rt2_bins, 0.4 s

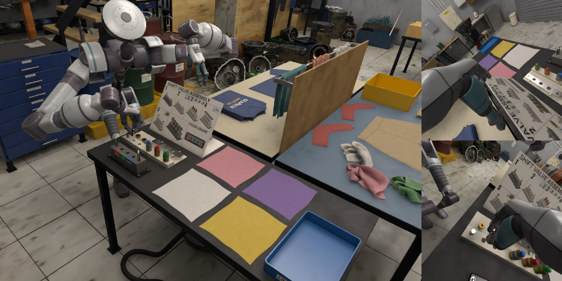R 565 -148 91, 1 0 -100, -29 96 0, 5, tips 23 46 152, 30 73 154, 6 70 155. L 637 192 344, 0 0 -100, -100 0 0, 119, tips 22 14 152, 30 -130 154, 6 -130 154. Base. Camera 1962 -606 941, -69 48 -53, 54 84 5

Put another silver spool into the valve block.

0 151 124 156 128 128 128 255 128 128 128 128 128 128 128 128 128 128 128 128 128 128 128 0 128 128 128 128 128 128 128 128 128 128 128 128
